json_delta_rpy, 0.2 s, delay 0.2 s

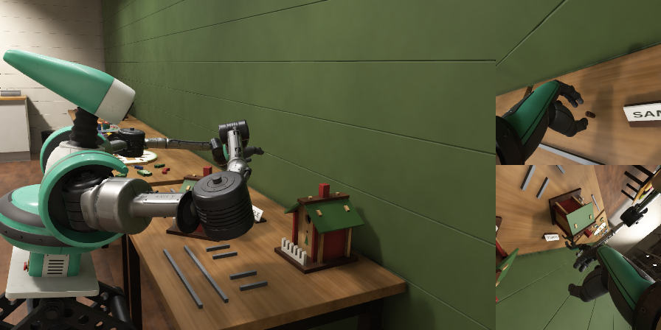R 529 4 327, 90 40 -19, -44 79 -42, 34, tips 15 22 124, 24 71 126, 6 72 125, -10 41 65, -22 39 60. L 682 478 72, 0 -1 -100, -88 -47 1, 30, tips 15 -24 124, 23 -70 125, 6 -70 125, -10 -40 65, -22 -39 59. Base. Camera -1 -1081 576, 42 88 -23, 91 -42 2

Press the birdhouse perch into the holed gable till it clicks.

{"right": {"position": {"x": -17.1, "y": 0.9, "z": 5.8}, "rotation": {"roll": -5.1, "pitch": -4.5, "yaw": 4.6}}, "left": {"grip": 0.35}}
